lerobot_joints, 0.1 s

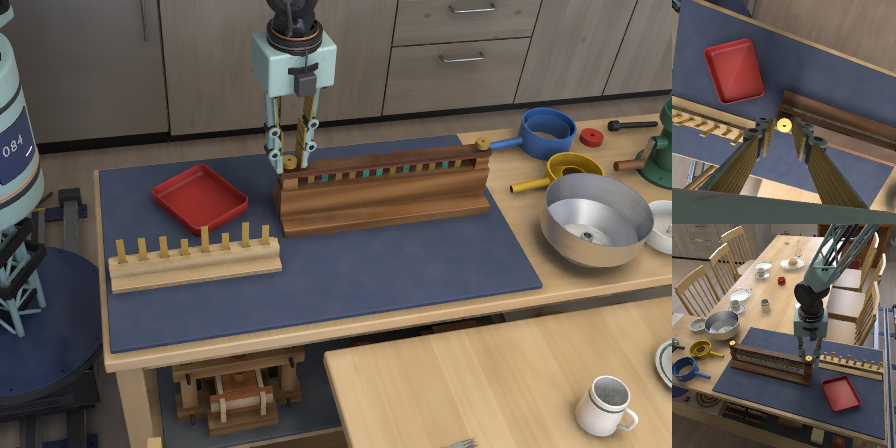R joints -2 35 117 0 28 52, 700 27 167, 0 0 -100, 76 65 0, 35. Torso joints 166. Base. Camera 1019 -1042 1081, -14 70 -69, 96 27 8
{"j1.pos": -2.4, "j2.pos": 35.1, "j3.pos": 117.0, "j4.pos": -0.1, "j5.pos": 27.9, "j6.pos": 51.8, "grip.pos": 20, "t1.pos": 166.0, "forward.pos": 0.0, "left.pos": 0.0, "turn_left.pos": 0.0}

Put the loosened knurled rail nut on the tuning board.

{"j1.pos": -2.4, "j2.pos": 35.1, "j3.pos": 117.0, "j4.pos": -0.1, "j5.pos": 27.9, "j6.pos": 51.8, "grip.pos": 20, "t1.pos": 166.0, "forward.pos": 0.0, "left.pos": 0.0, "turn_left.pos": 0.0}
